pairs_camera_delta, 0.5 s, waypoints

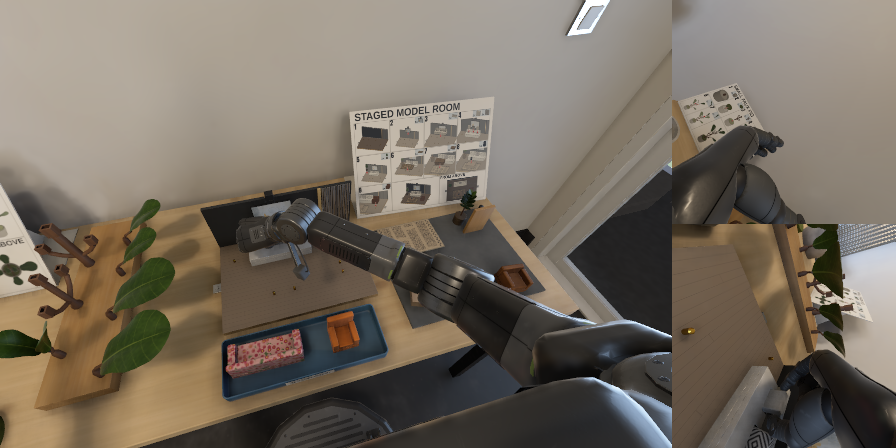R -198 46 755, -15 7 99, -96 22 -17, 20, tips 16 23 124, 15 72 125, 6 45 63, -10 43 56, -22 42 50. L -532 140 255, 35 -80 49, 94 29 -19, 96, tips 15 12 123, 21 -106 124, 4 -106 125, -13 -107 122, -28 -104 102. Base. Head -14 50. Camera 664, 0 -64 -77

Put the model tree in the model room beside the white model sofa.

R: position x=+0 y=-19 z=-21 rotation rx=+0.0 ry=-0.1 rz=+0.0 grip=+1 thumb thumb_x=-1 thumb_y=-1 thumb_z=+0 index index_x=+0 index_y=+0 index_z=+0 middle middle_x=+0 middle_y=-1 middle_z=+6 ring ring_x=+0 ring_y=-2 ring_z=+3 little little_x=+0 little_y=-1 little_z=+3 | L: position x=+1 y=+0 z=-1 | base forward=+0 left=+0 turn_left=+0.0
